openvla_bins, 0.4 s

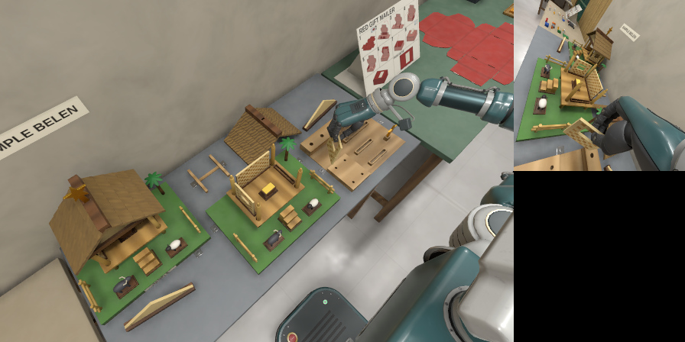R 249 -105 855, -13 48 87, -99 2 -16, 1, tips 15 37 124, 23 53 125, 7 53 126, -10 40 57, -21 38 54. Base. Camera 897, -2 -51 -86

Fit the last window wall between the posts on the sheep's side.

79 132 107 128 90 84 0 128 128 128 128 128 128 128 128 128 128 128 128 128 128 128 128 128 128
